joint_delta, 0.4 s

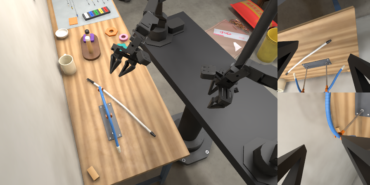R joints 49 19 65 -30 56 -32, 507 -89 319, 72 20 -66, -69 11 -72, 47. L joints 65 -15 102 -12 77 23, 238 184 290, 30 -17 -94, 67 74 8, 66. Camera 682 442 995, -26 -49 -83, -88 48 -1

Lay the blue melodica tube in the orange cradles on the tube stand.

R506486504499514501500
